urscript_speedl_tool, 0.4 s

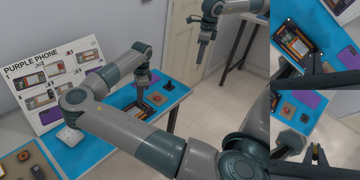R 320 546 849, 0 100 0, 40 0 92, 14. L 26 666 689, 0 100 -1, -16 1 99, 3. Base. Camera 1545, 0 66 75, 100 0 0

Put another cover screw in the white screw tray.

speedl(in_tool([0.000, 0.000, 0.000, 0.00, 0.00, 0.00]), a=5) # right
rq_move(255) # right
speedl(in_tool([0.003, 0.009, 0.000, 0.00, 0.00, -1.76]), a=5) # left
rq_move(246) # left
set_base([0.000, 0.000, 0.000])
